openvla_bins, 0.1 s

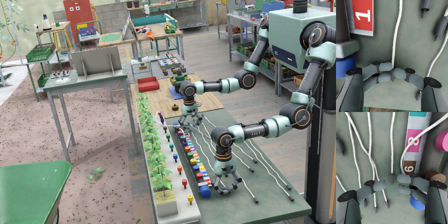R 126 85 1820, 9 88 47, -96 20 -18, 20, tips 0 -19 130, 12 18 130, -12 18 131. L 235 315 1308, 14 94 31, 96 -20 18, 2, tips 0 11 129, 12 -7 130, -12 -9 131. Base. Camera 843, -12 -91 -40

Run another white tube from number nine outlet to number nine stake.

128 128 128 128 128 128 41 128 128 128 128 128 128 128 128 128 128 128 128 128 128 128 0 128 128 128 128 128 128 128 128 128 128 128 128
